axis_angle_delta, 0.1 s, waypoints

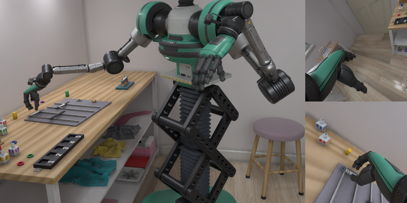R 544 -599 55, 1 -3 -100, 51 -86 3, 21, tips 15 29 125, 23 64 125, 6 65 126, -10 40 66, -21 39 60. L 322 404 333, 0 0 -100, -100 0 0, 96, tips 15 12 123, 21 -106 124, 4 -106 125, -13 -107 122, -28 -104 102. Base. Camera 1012 1027 576, -58 -75 -31, -79 62 -4

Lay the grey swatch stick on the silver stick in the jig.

right position: 0.1 0.1 -2.5; rotation: 0.03 0.12 -0.99 0.5; gripper: 2.1; thumb: 0.0 0.0 0.0; middle: 0.0 0.0 0.0; ring: 0.0 0.0 0.0; little: 0.0 0.0 0.0
left position: -0.1 0.0 0.0; rotation: 0.53 -0.71 0.46 0.1
base: 0.0 0.0 0.0
